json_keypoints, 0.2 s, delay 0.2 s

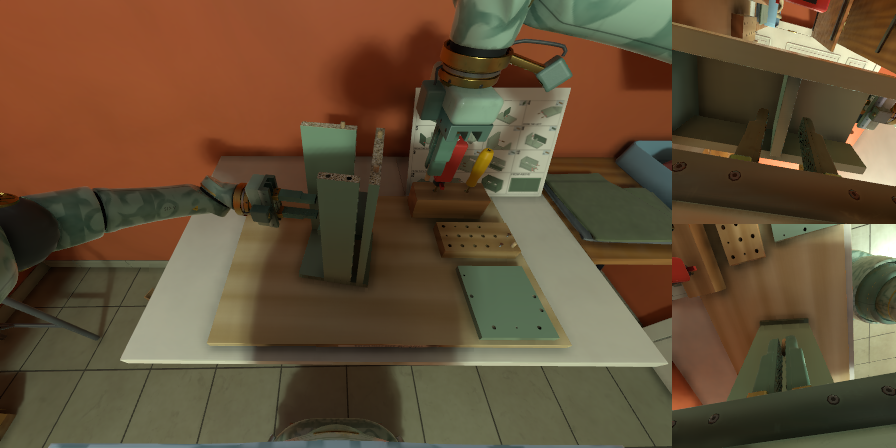R 464 -148 320, 1 0 -100, -100 0 -1, 6. L 511 52 179, -15 -99 1, -1 1 100, 35. Base. Head 0 50. Camera 148 0 556, 64 0 -77, 0 -100 0
{"right": {"points": [463.1, -147.9, 440.4, 477.2, -148.1, 320.6, 451.1, -148.0, 320.3]}, "left": {"points": [529.3, 170.6, 177.9, 511.1, 52.2, 206.0, 511.5, 51.8, 151.3]}, "base": [0.0, 0.0, 0.000], "head": [0.003, 0.872]}

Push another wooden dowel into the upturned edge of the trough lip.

{"right": {"points": [435.9, -66.0, 490.9, 446.6, -65.7, 371.0, 426.6, -65.7, 370.9]}, "left": {"points": [529.3, 170.7, 177.9, 511.1, 52.2, 205.9, 511.6, 51.8, 151.2]}, "base": [0.1, 0.0, 0.000]}
